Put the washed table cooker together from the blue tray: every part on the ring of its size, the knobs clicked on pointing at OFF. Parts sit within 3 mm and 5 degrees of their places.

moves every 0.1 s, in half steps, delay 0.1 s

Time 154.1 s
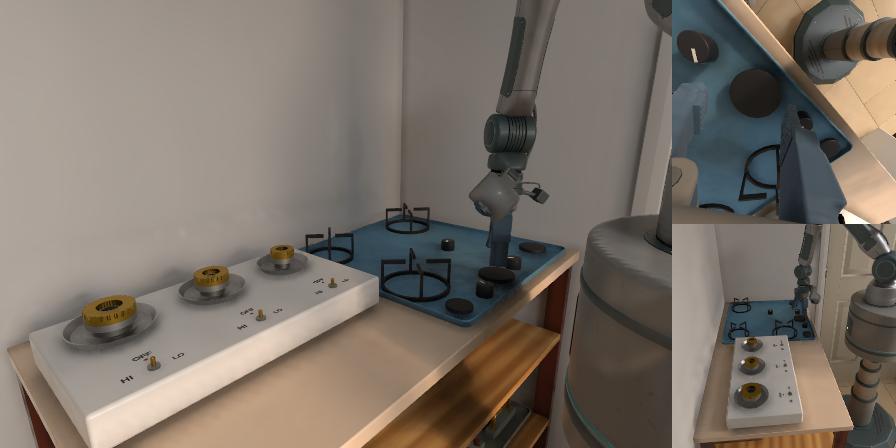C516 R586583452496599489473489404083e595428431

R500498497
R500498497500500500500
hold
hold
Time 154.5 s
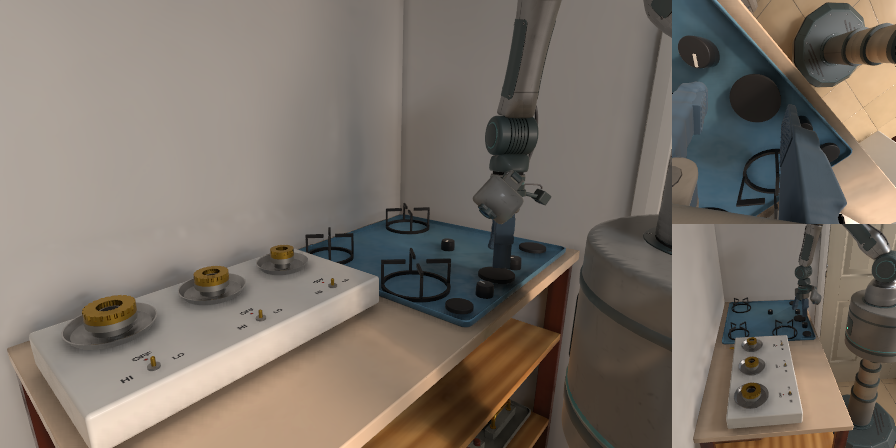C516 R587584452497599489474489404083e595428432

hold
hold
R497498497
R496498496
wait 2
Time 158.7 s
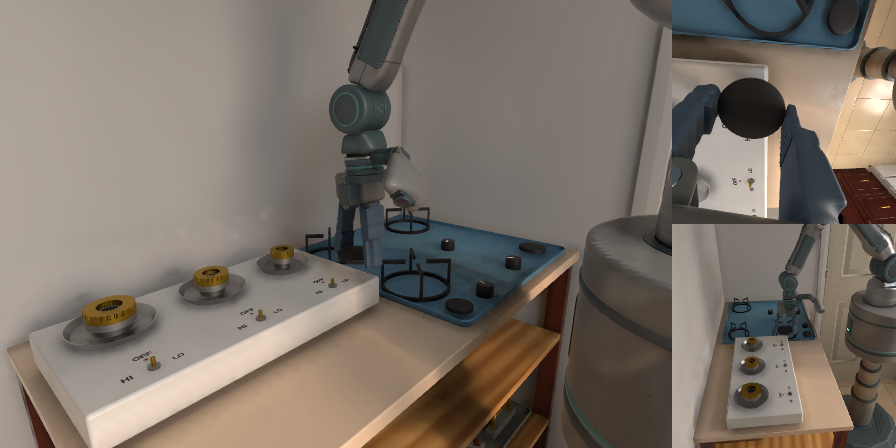C516 R517569421507599491556489418073e554423398

R393486452500462503500
R393486452500462503500
R393486452501462501500
R394484453501462501500
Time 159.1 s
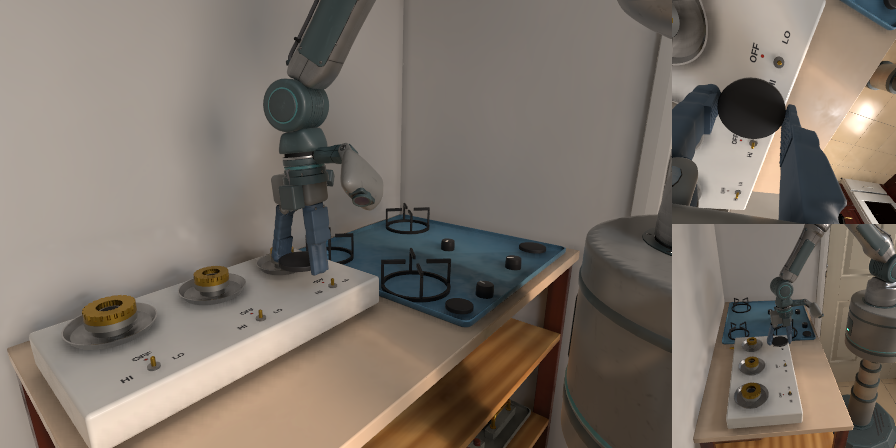C516 R494566411509599493576488437073e543428390

R394484453499462501500
R394486453499462501500
R394486453500462503500
R396484452500462503500
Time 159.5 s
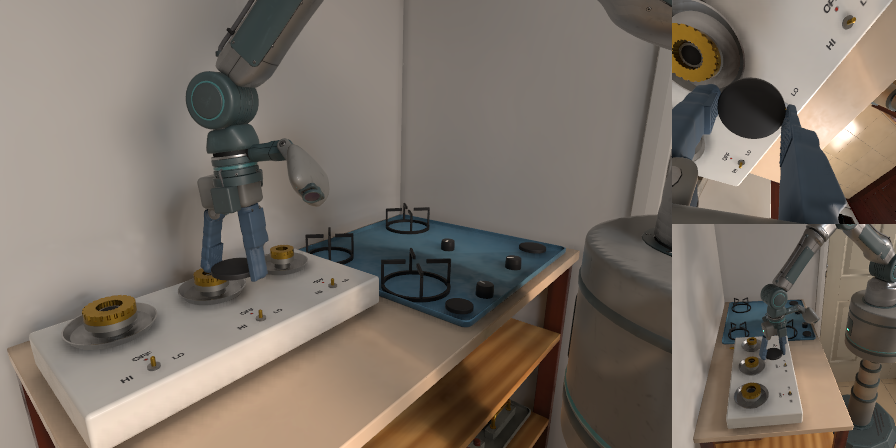C516 R468564400512599496592488464073e530440381

R396484452500462503500
R396486452500462503500
R397486453500464503500
R403486456500466503500
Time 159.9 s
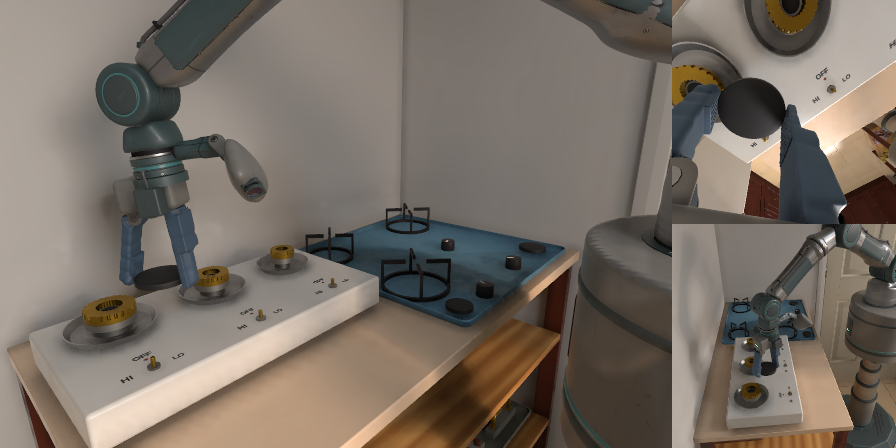C516 R446561390512599499599488491073e520455374

R426488467501472504500
R453490478501482504500
R481490491500492503500
R494494497
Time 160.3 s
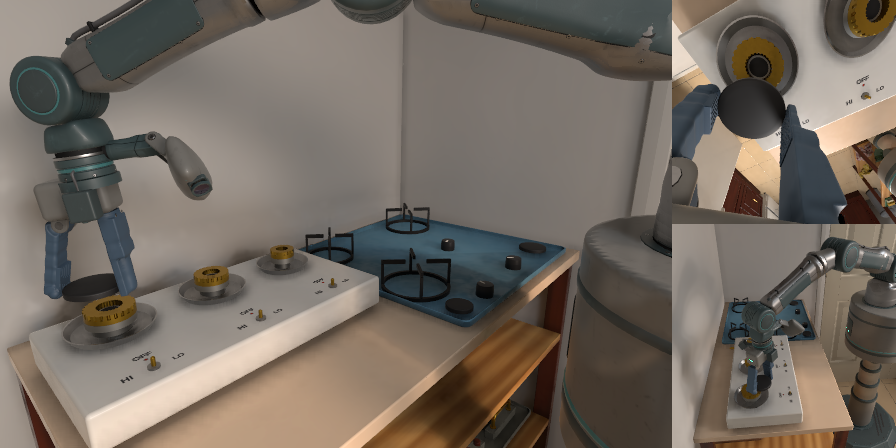C516 R432560384512599501599488507073e515467371

hold
hold
hold
hold
R506494500
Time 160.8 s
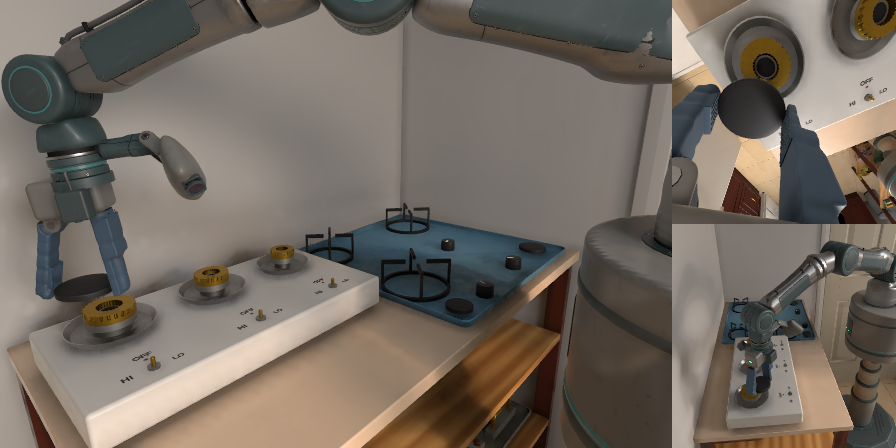C516 R431560384511599501599489508073e515469371

R508494500
hold
hold
hold
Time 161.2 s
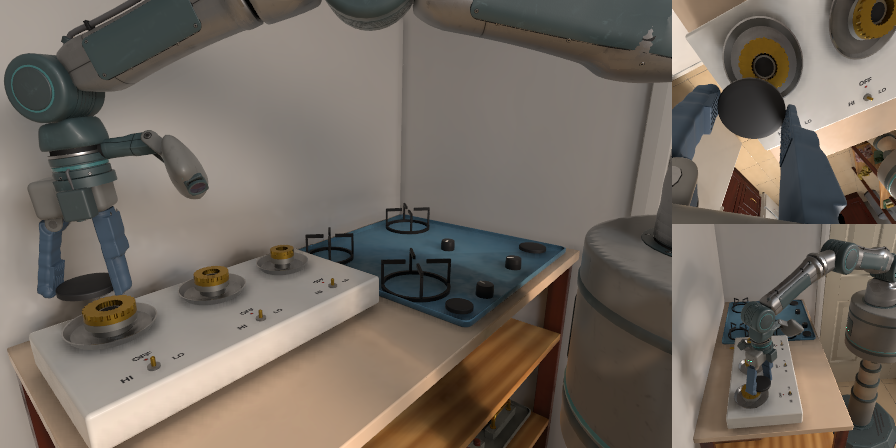C516 R432560384511599501599489508073e515467371

hold
R504494499
hold
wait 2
R502500511
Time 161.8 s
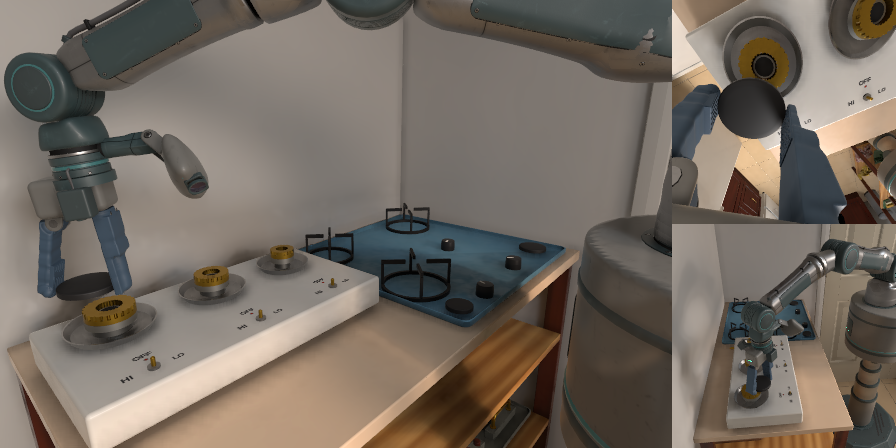C516 R432560384511599501599489508073e515467371

R503504524
R502512544
R501518554
R500528544501500501500
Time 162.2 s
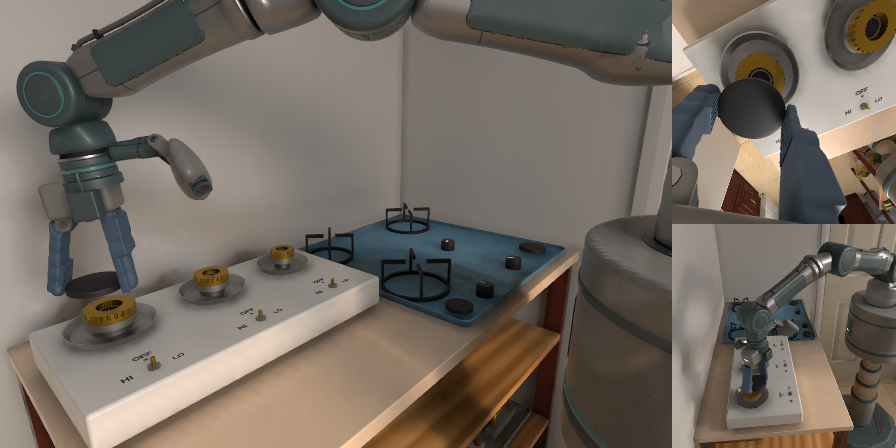C516 R431563392511599500599489508073e515472375

R502532523
R504528504
R503522500
R504518499
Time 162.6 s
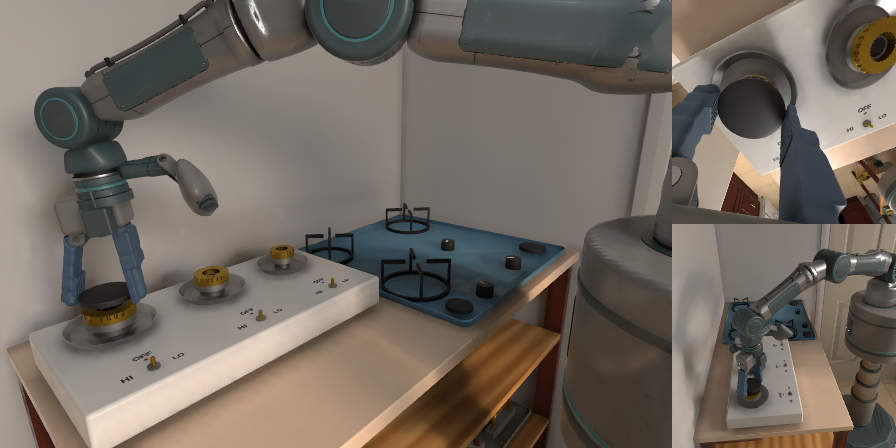C516 R431569395511599501599489508073e514477377

R506512500
R506504500
R504498499
hold
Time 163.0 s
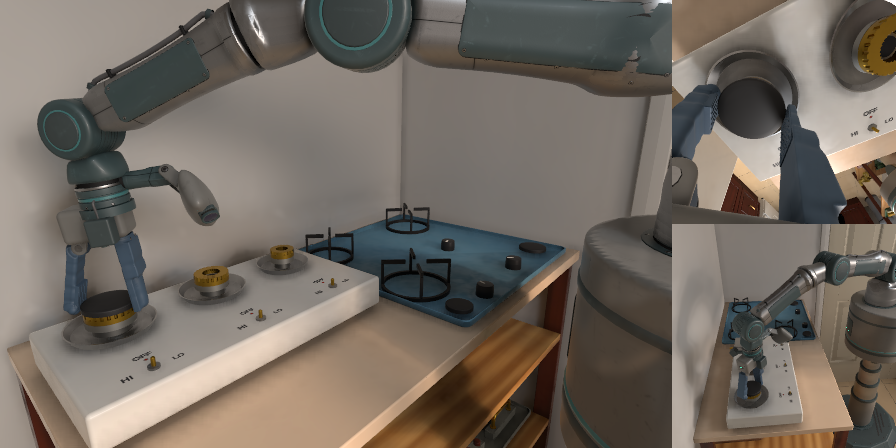C516 R431572395511599501599489508073e514478377

hold
hold
R504498499500500500509
hold
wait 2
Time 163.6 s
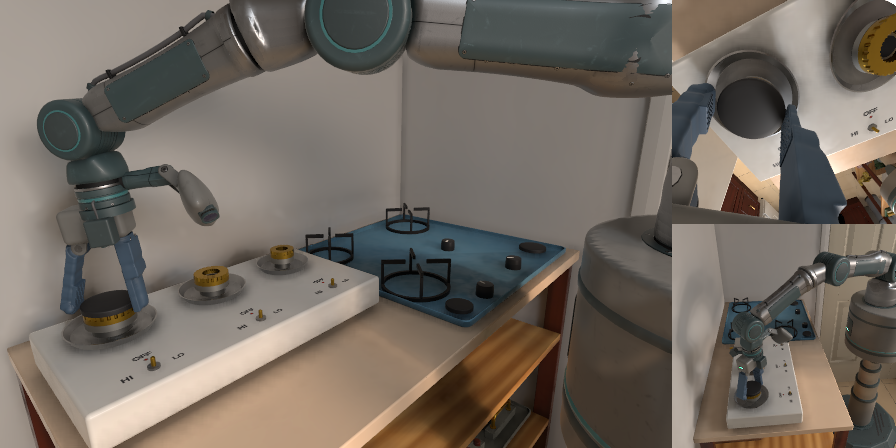C516 R431572395511599501599489508082e513479377

hold
hold
R507482499
R511466500
R517444504
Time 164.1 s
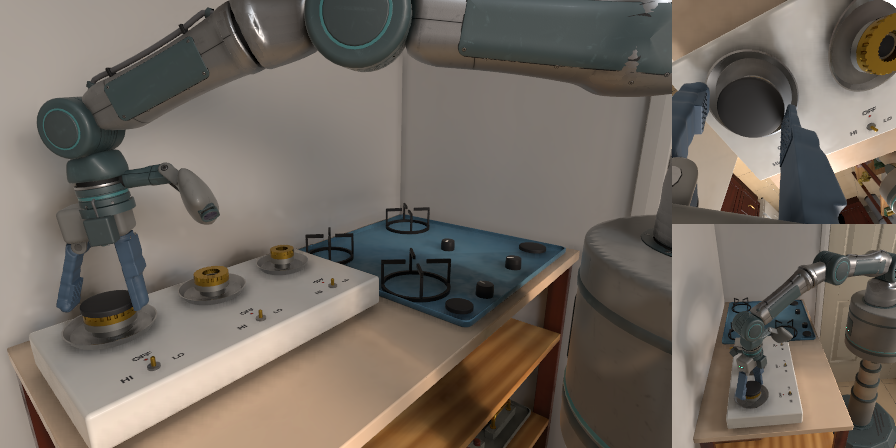C516 R431569395511599501599489508082e514476377

R527440508500502500500
R551456523500506500500
R579484539500510500500
R599500548499512501500
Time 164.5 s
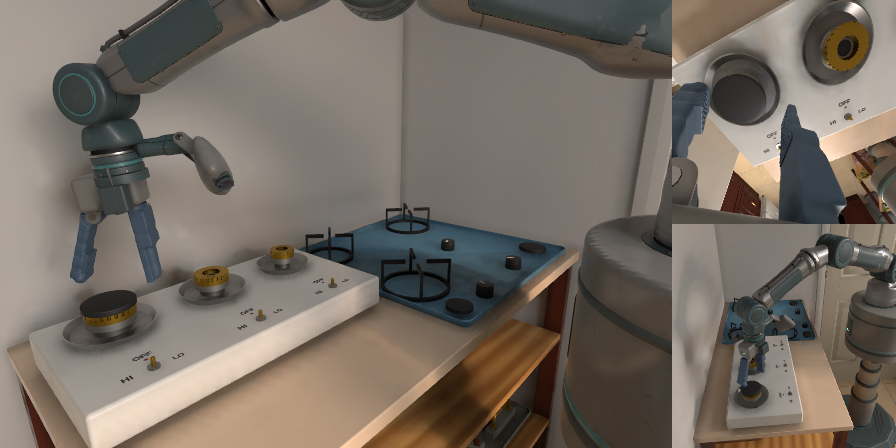C516 R441561400511599501599489505082e520459379

R604506551500514500490
R607508551500514500500
R607510551500512500500
R607508551500512500500
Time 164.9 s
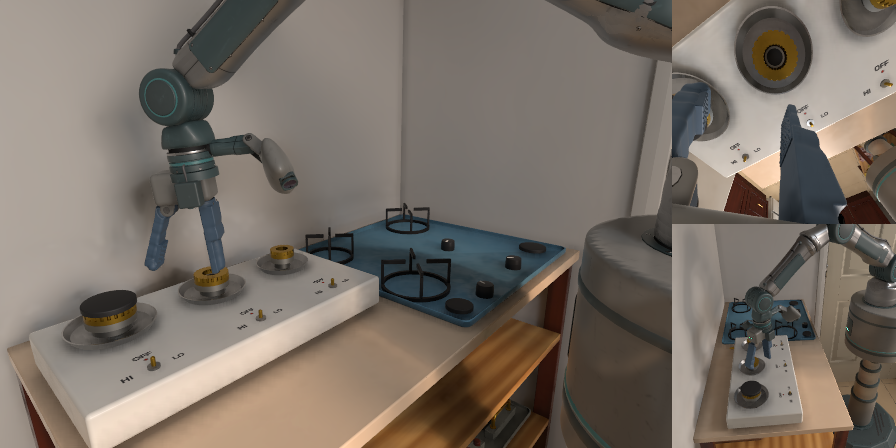C516 R460563409510600499599490496074e527446384

R607508551500514497500
R605510552500514497500
R605510552501512499500
R607510554500512500500
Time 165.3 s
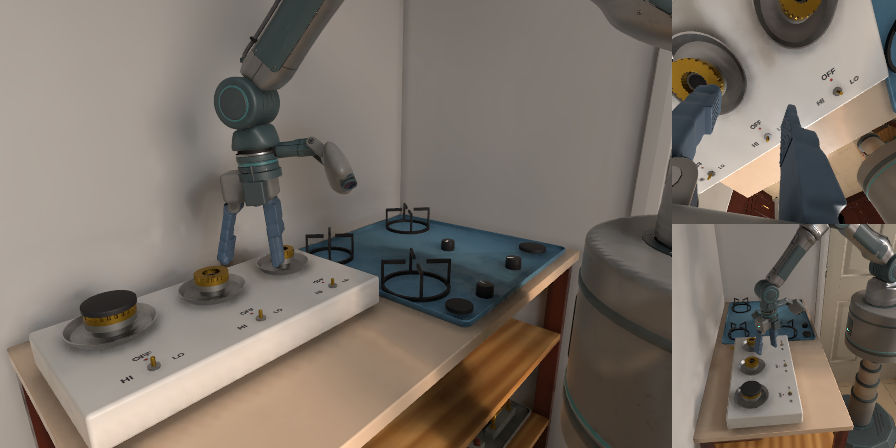C516 R484566421509600498598490486072e539434393

R608508553500512500500
R607510551501514499500
R604508551501514499500
R605510552501512499500
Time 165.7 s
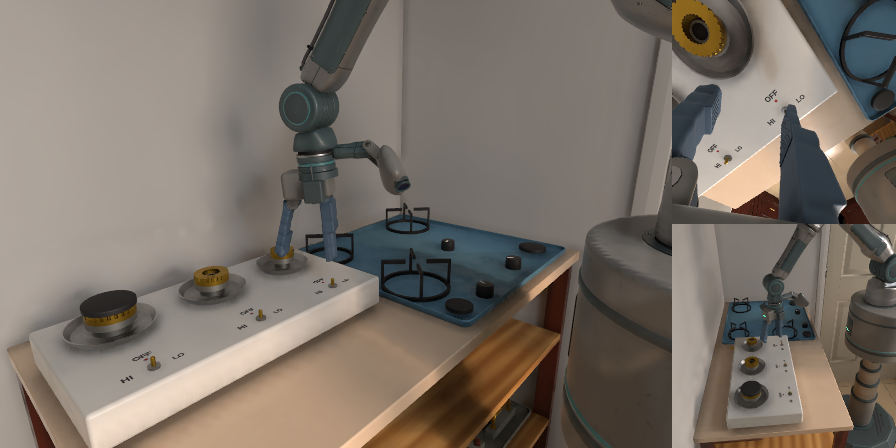C516 R503568431509600498597491477072e547430399

R607510554501512499500
R608510553500514497500
R607510551499514499500
R607510551500512500500
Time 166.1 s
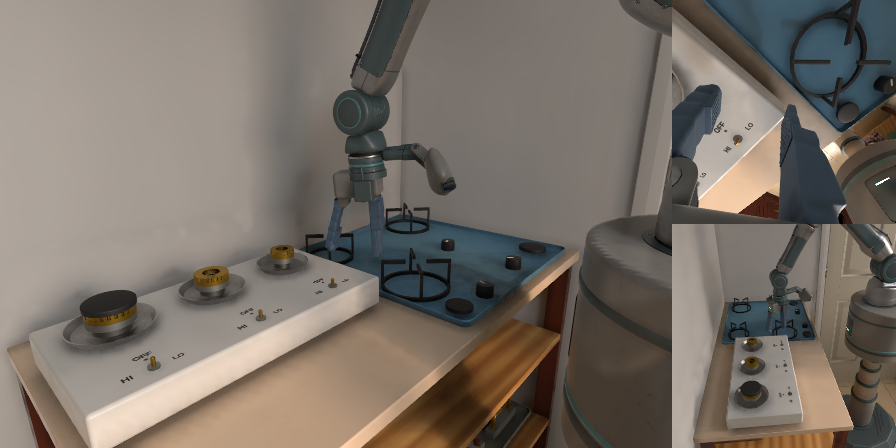C516 R525571442509600497594491468072e557427407

R607510551501512499500
R605508552501514499500
R605510552501514499500
R607510551501512499500
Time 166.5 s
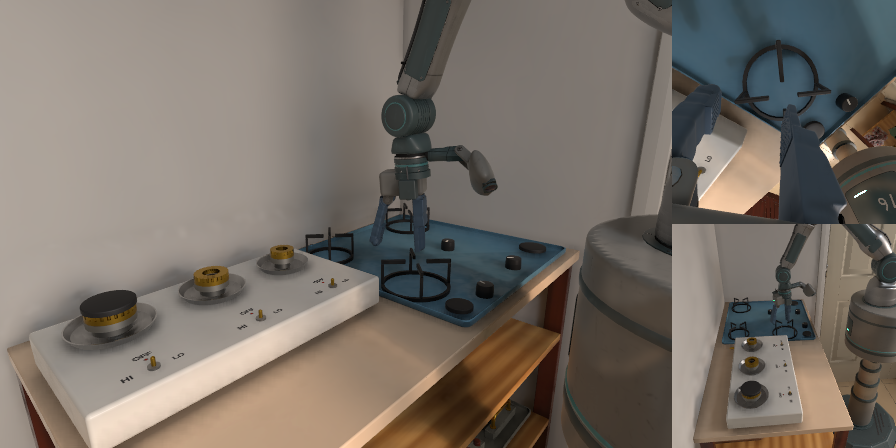C516 R549573454508600495590491458072e571426419

R607510551501512499500
R605510552501514499500
R605510552501514499500
R605510552501512499500
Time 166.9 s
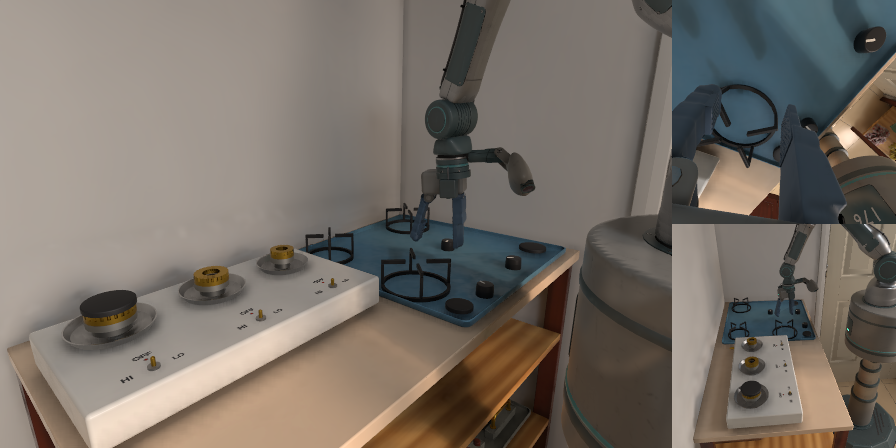C516 R569576464507600495587491451072e580427425

R605510552501512499500
R604510551501512499500
R603510552501514499500
R604510554501514499500
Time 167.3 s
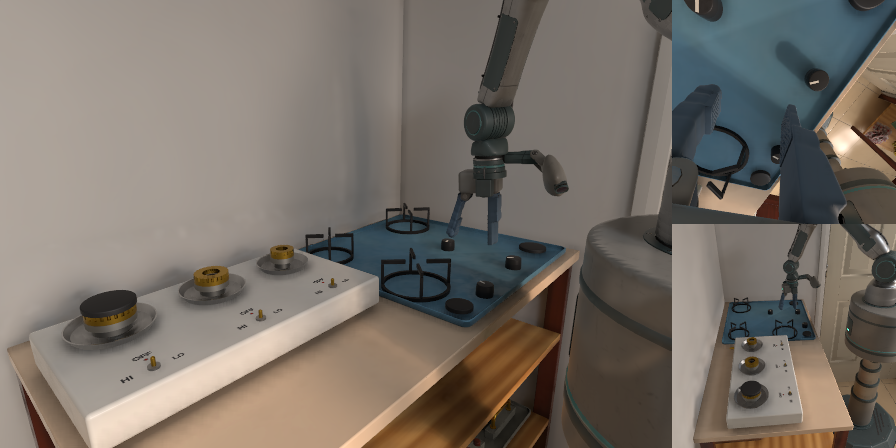C516 R593579476506600494581492442072e598431434

R604510551501514499500
R604508551503512497500
R604508551503512497500
R601510551501512499500
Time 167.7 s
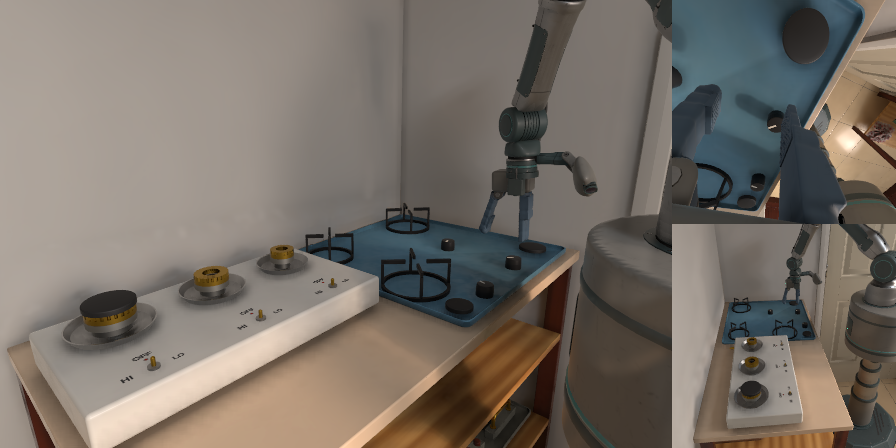C516 R615581487505600494575492435072e612436440

R594510546501512499500
R574506536501510499500
R549502523501506499500
R521498511
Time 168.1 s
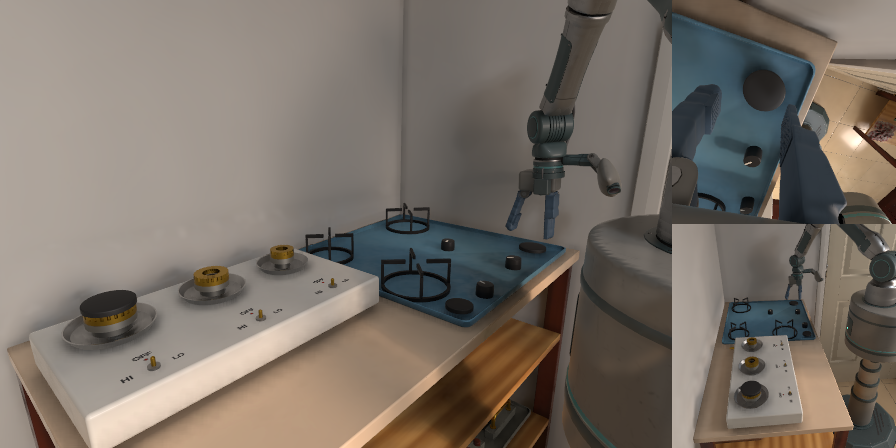C516 R631583495505600494571492430072e621441443

hold
hold
hold
hold
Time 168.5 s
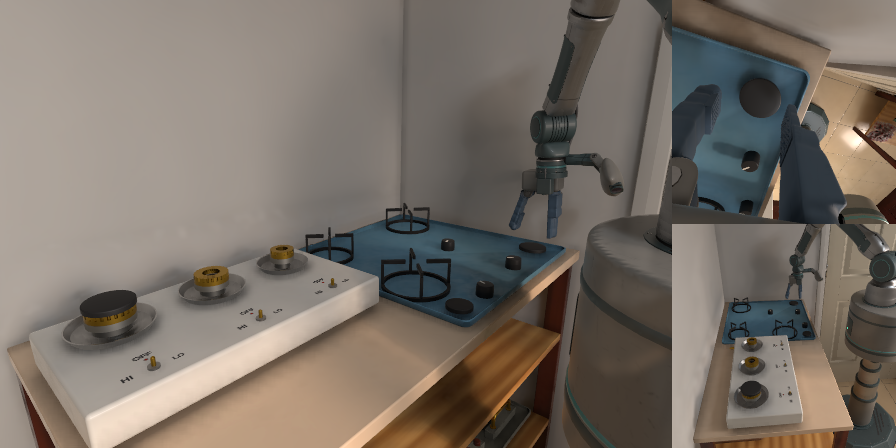C516 R631583496505600494571492430072e622442443

hold
hold
R496498496
hold
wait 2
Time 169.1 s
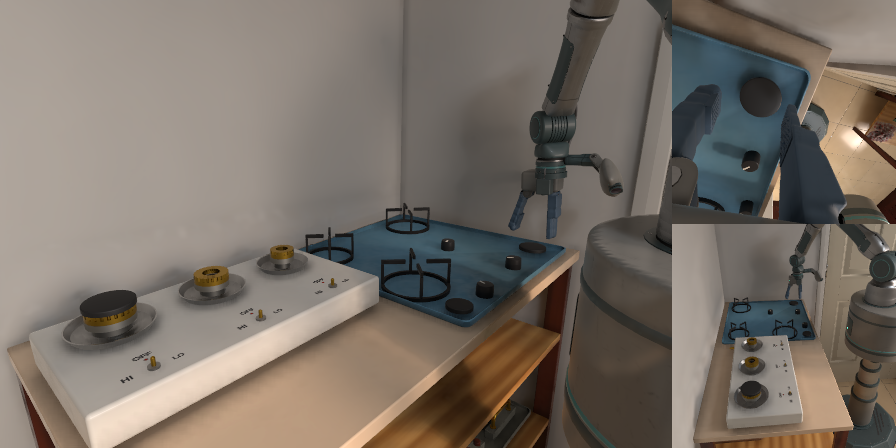C516 R631583495505600494571492430072e621442443

R500512497
R500528497
R500542497
R500544497
R500534497
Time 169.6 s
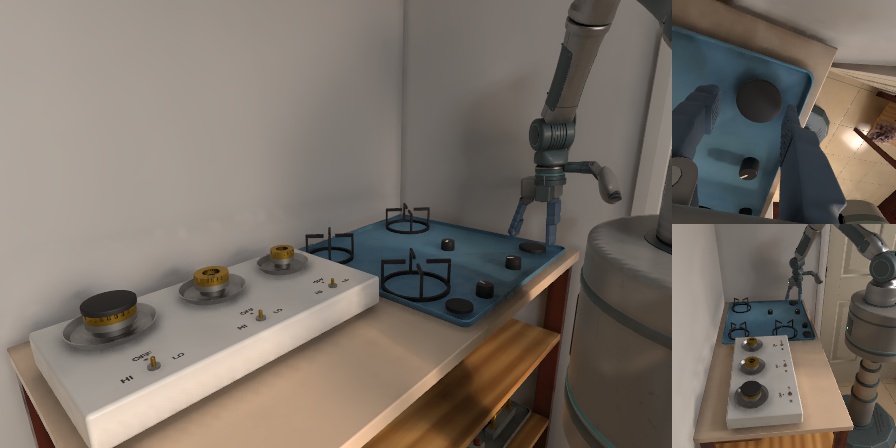C516 R631590495505600494571492430072e622447447

R500518497
R500506497
R499502496
R499500499
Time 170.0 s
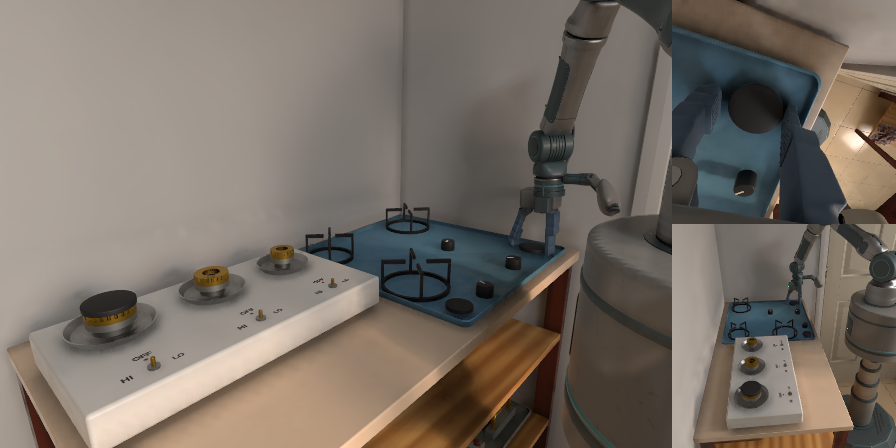C516 R631594495505600494571492430072e622449448

R499498499
R499498499500502500487
hold
hold
hold
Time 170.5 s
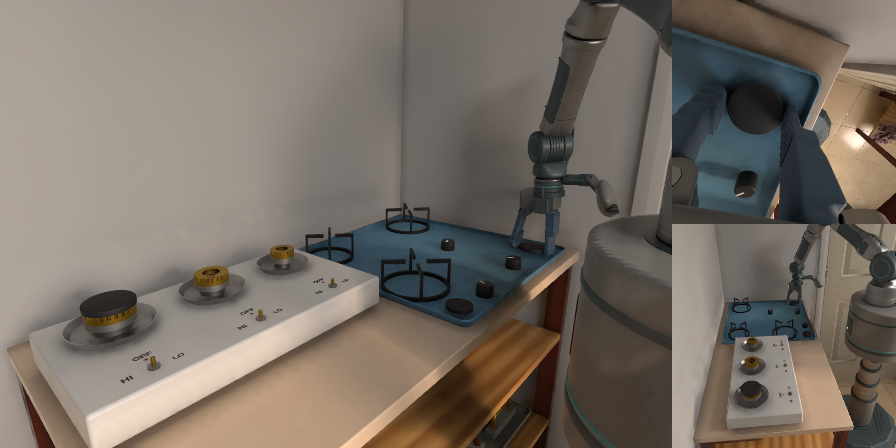C516 R631594495505600494570492429061e622450448

R500498497501498499497
R500498497501498499497
R500498497500500500497
hold
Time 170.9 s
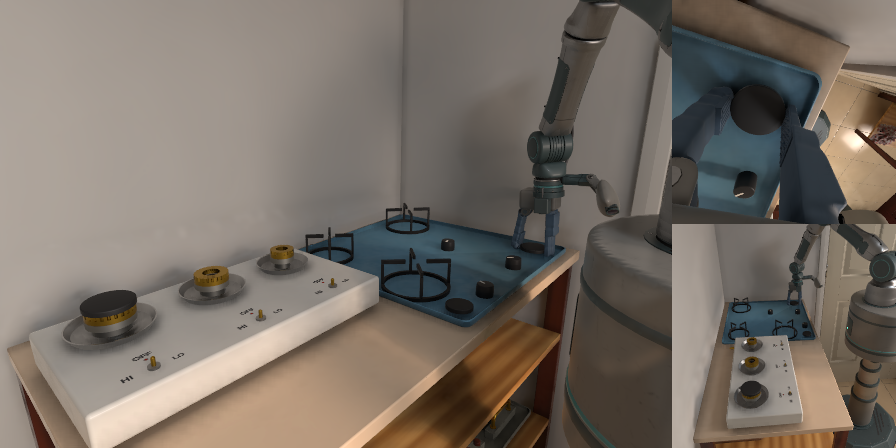C516 R631594495506600494571492430061e622450448

hold
hold
hold
R496484496
R486472491500498500500
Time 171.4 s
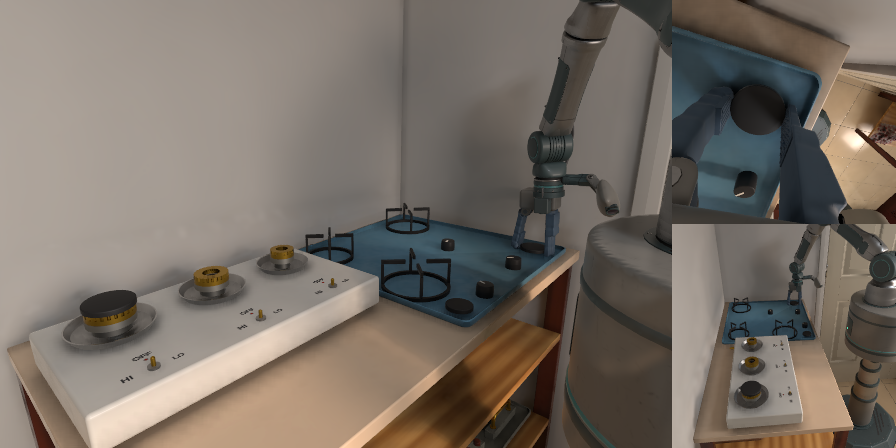C516 R631594495505600494570492429061e622450448

R458462478501494499500
R431460466501490499500
R408464457500488500500
R401468452499486501500
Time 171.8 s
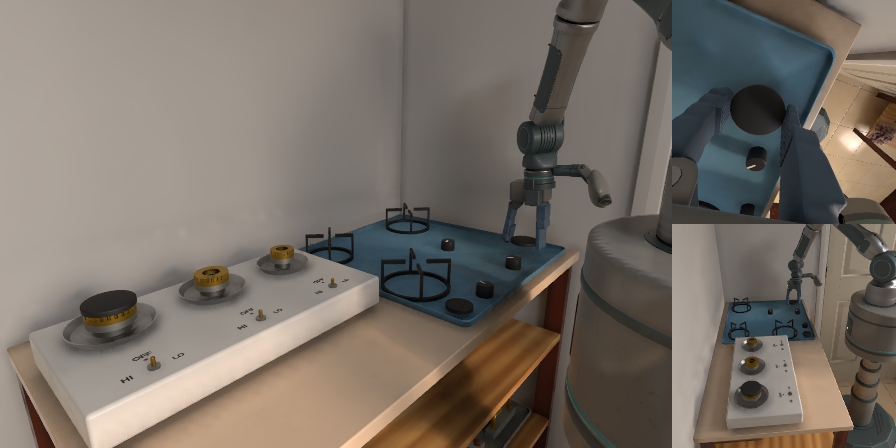C516 R618587490507600495574492434061e613441443

R400472451500484503500
R400470451501484501500
R399470449500486500500
R397472451499486501500
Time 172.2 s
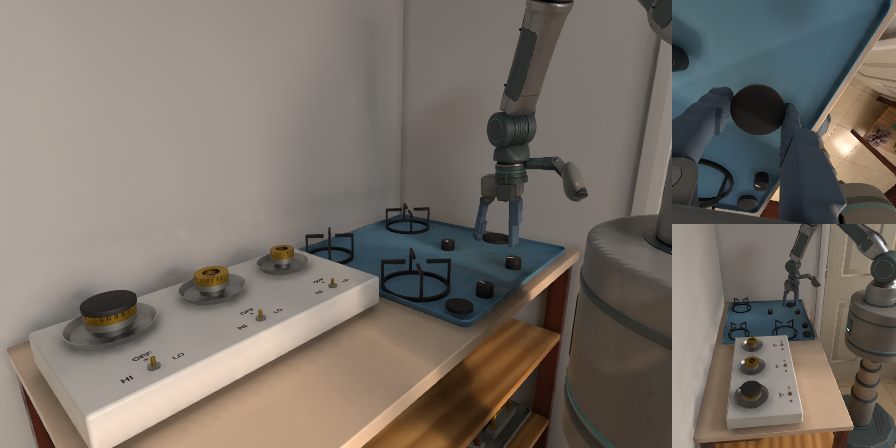C516 R600582481507600496581492441061e603435438

R397472451499486501500
R399472449499486501500
R399472449500486503500
R397476451500484503500
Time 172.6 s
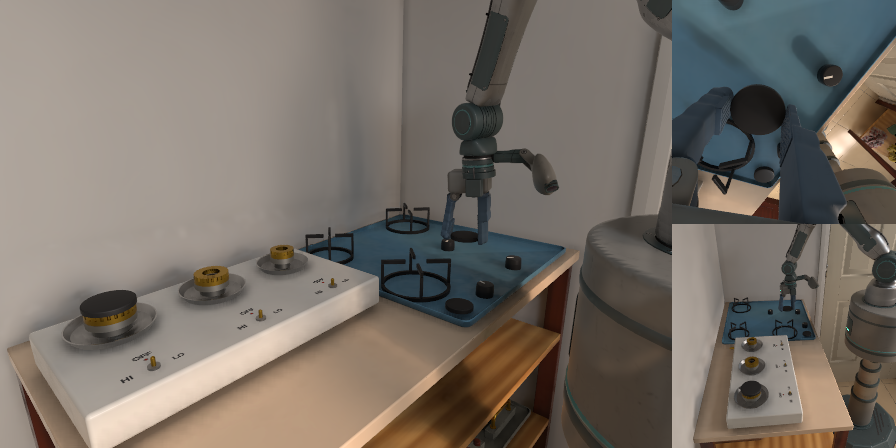C516 R577576470507600496587492451061e587428429

R397478451499484501500
R396480449499486501500
R396482449500486503500
R396484449500486503500
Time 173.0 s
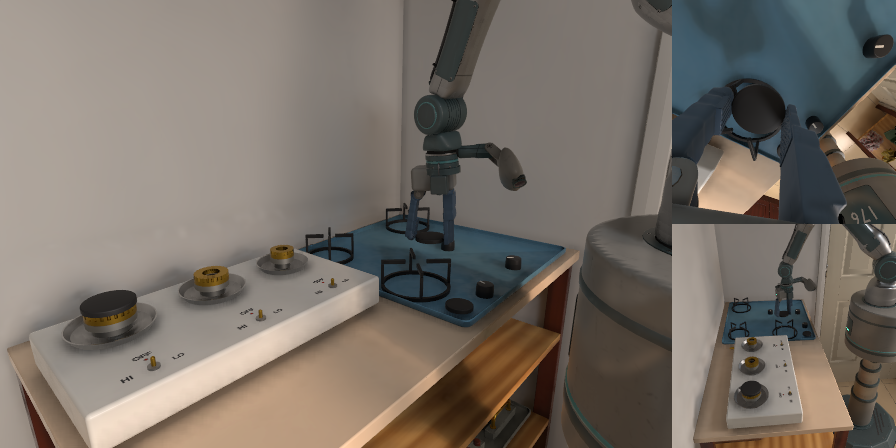C516 R555572459508600497592492461061e575425420

R396484452499484501500
R396484452499486501500
R396484449499486501500
R397484448500486503500
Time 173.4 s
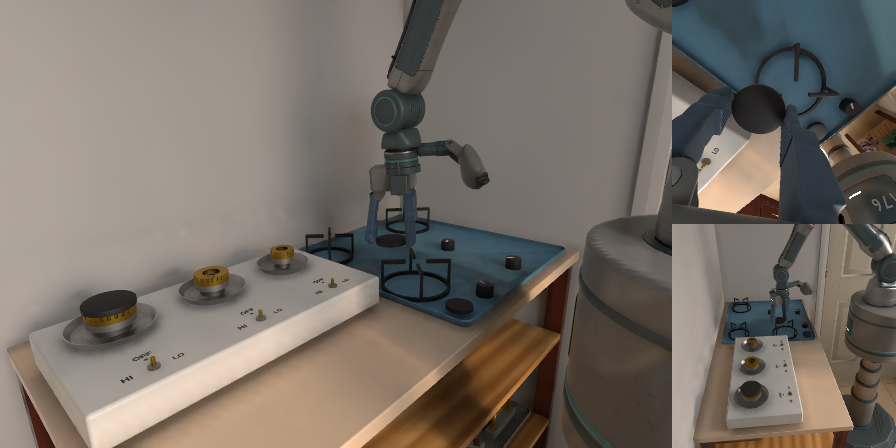C516 R534570449509600498595491471061e563425412

R397484451500484503500
R399484452500484503500
R399484452499486501500
R400484451499486501500
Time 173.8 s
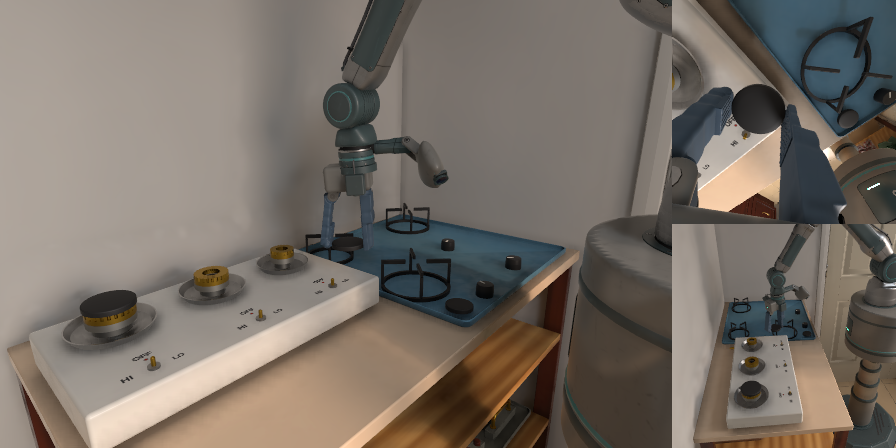C516 R513567439509600499598491481061e553427404

R397482451500486503500
R399482449500484503500
R400484451500484503500
R401484452500486503500
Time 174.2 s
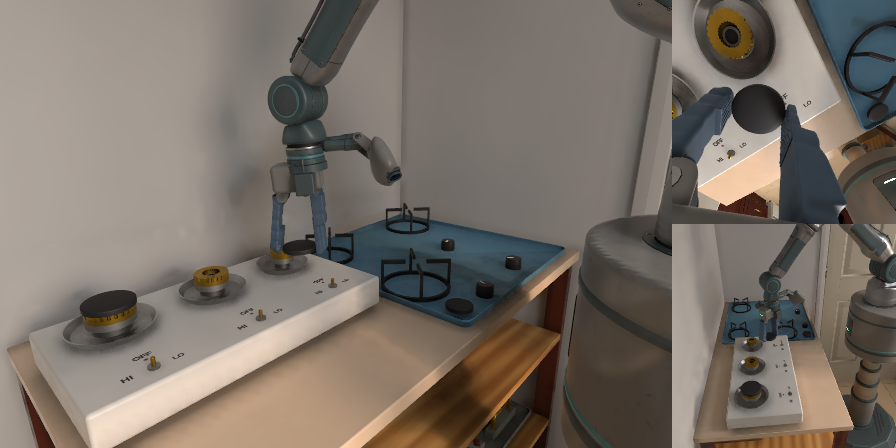C516 R491564429509600500599492493061e544431396

R401484452499486501500
R401482452499486501500
R404482452500486503500
R410484455500486503500
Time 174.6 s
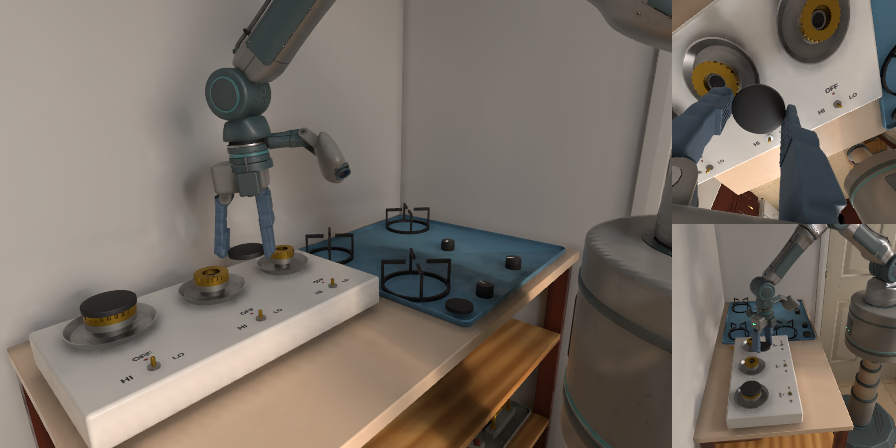C516 R470561419509600500600491503061e534439390

R432486465500488503500
R456490478
R482492489500498503500
R497496497
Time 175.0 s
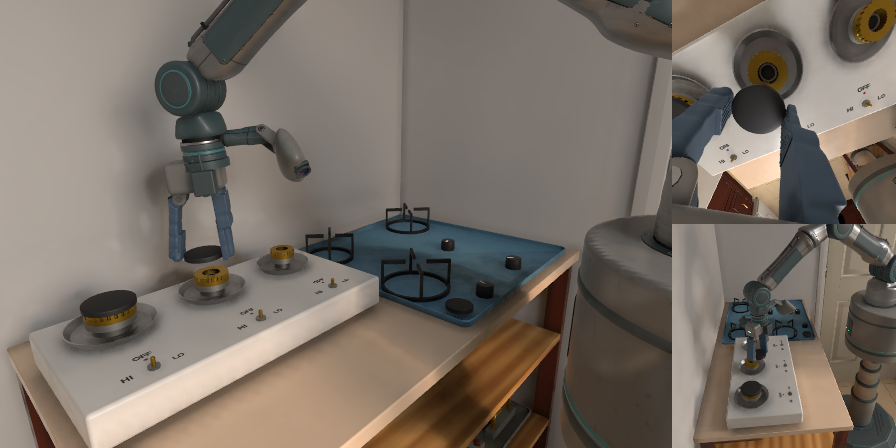C516 R459560414508600501599492508061e530443387

hold
hold
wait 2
R506496500
hold
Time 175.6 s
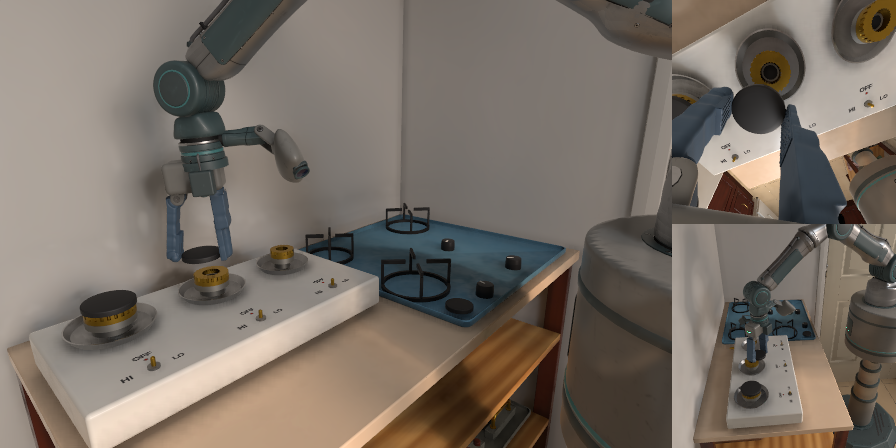C516 R459560414508600501599492508061e530444387

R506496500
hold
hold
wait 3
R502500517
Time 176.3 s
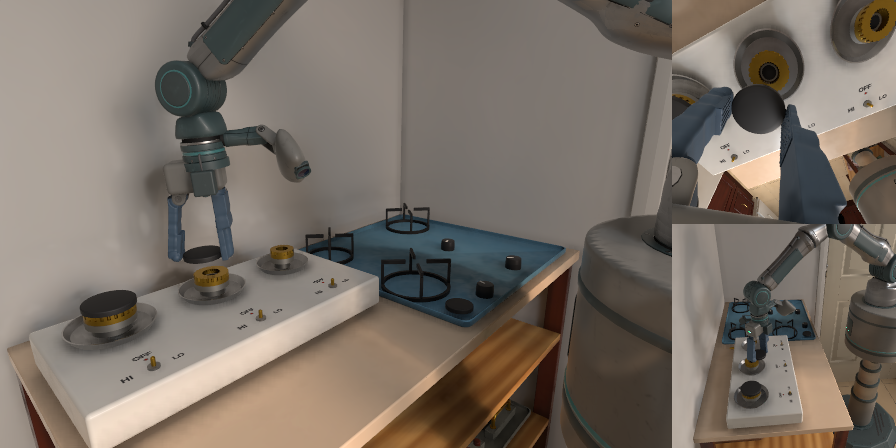C516 R459560414508600501599492508061e530443387

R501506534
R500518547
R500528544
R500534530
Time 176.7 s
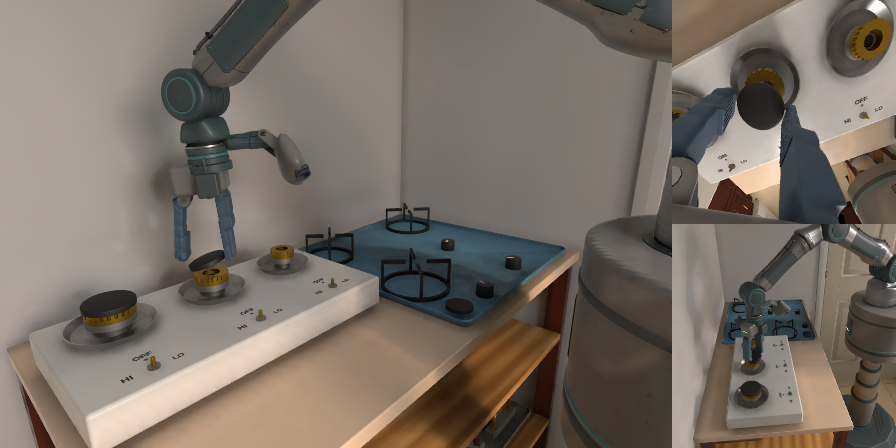C516 R459564422508600500599492508058e529449392

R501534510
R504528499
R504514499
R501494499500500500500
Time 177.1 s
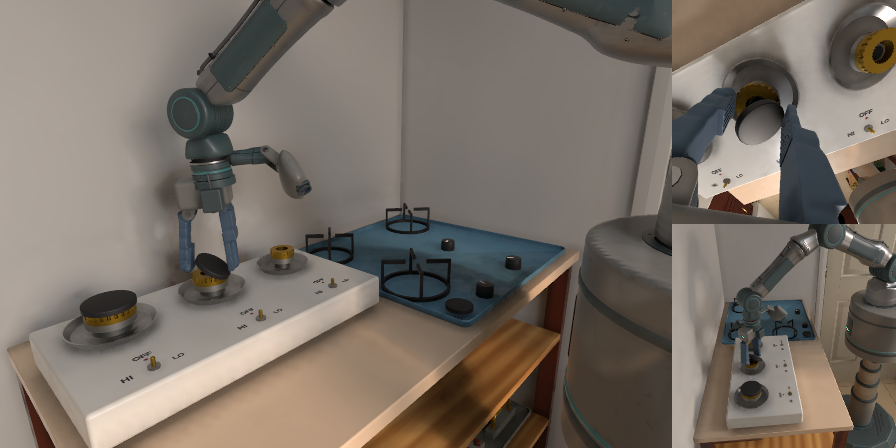C516 R459570424508600500599492508058e527452393

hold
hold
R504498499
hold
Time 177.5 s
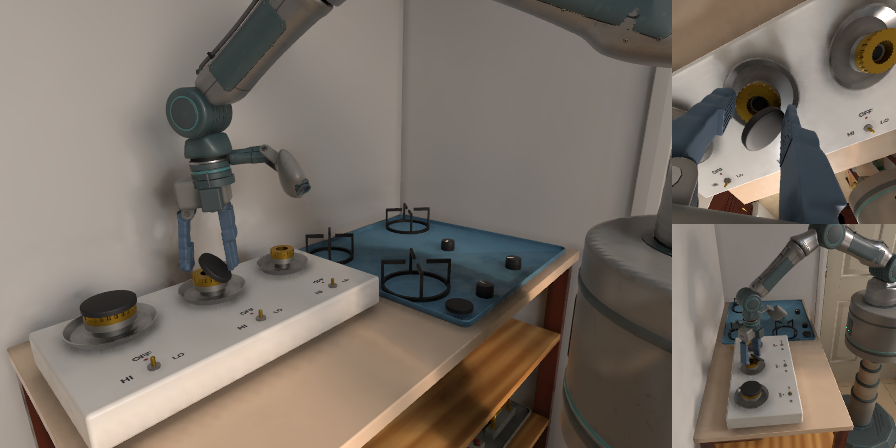C516 R458568424508600500599492508058e527452393

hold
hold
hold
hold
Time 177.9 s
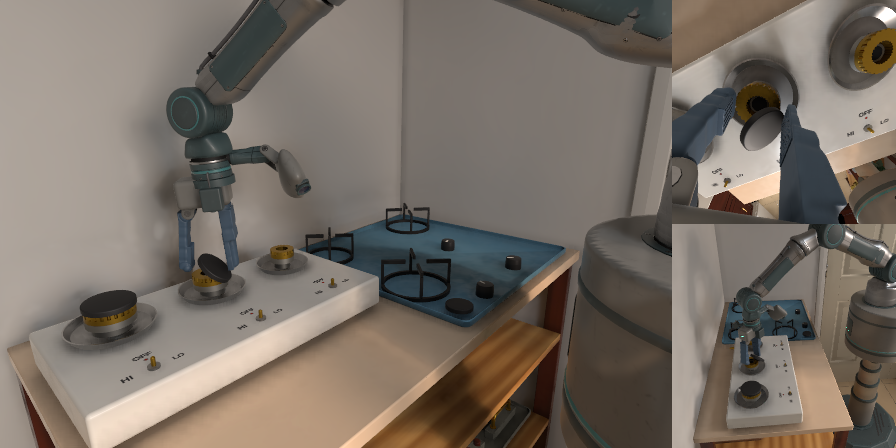C516 R458568424508600500599492508058e528452393

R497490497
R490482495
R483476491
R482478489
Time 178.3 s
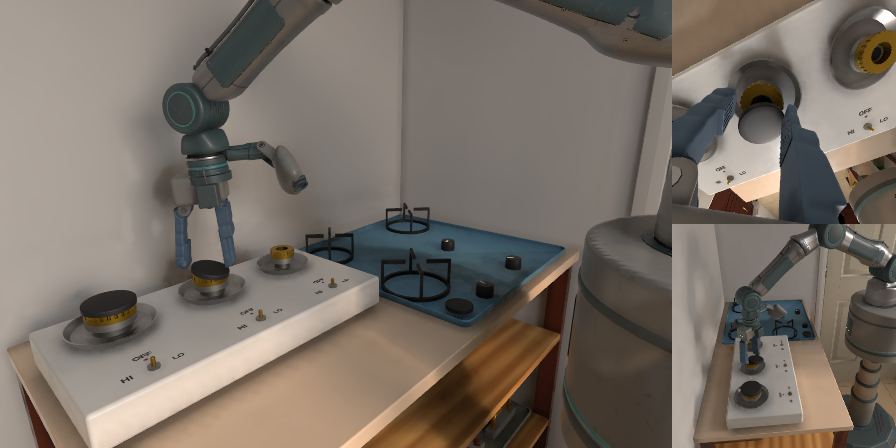C516 R456566423508600500599492508058e527452392

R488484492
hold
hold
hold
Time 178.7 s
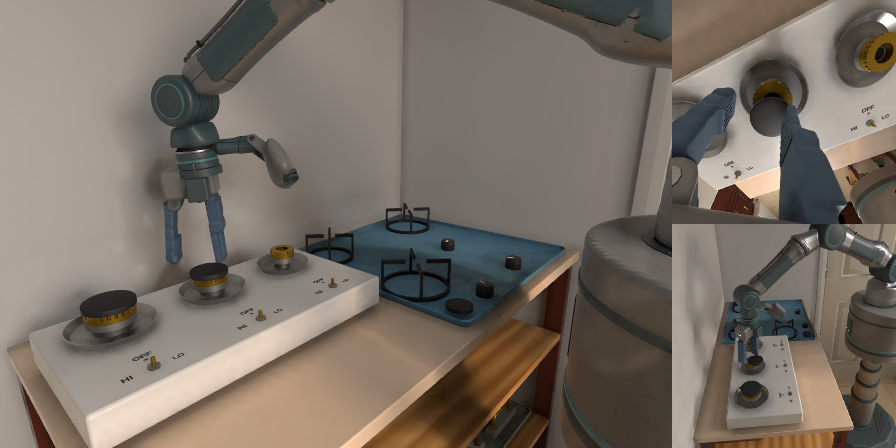C516 R454564422508600500599492508058e527452391

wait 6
R504498499500500500514
hold
hold
R501496499
